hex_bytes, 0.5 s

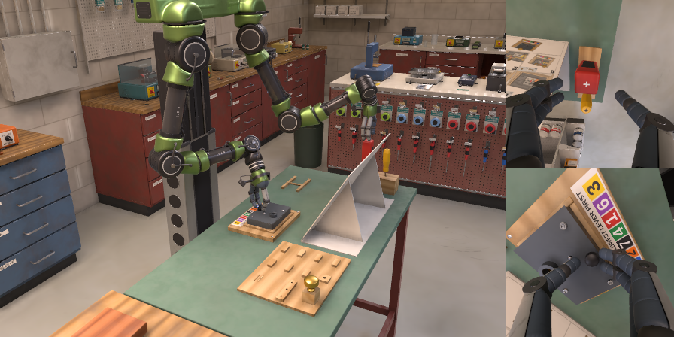R 7 827 1641, 1 100 -1, -50 2 87, 27, tips 0 -23 146, 12 21 146, -12 22 146. L 498 647 1953, 3 100 -1, 50 -1 86, 76, tips 0 47 145, 12 -46 146, -12 -46 146. Base. Camera 1760, -1 38 93, 100 3 0

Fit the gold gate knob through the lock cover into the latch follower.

7FF7FD664800800800C77800800800800800800800800800800800800800800800654800800800800800800800800800800800800
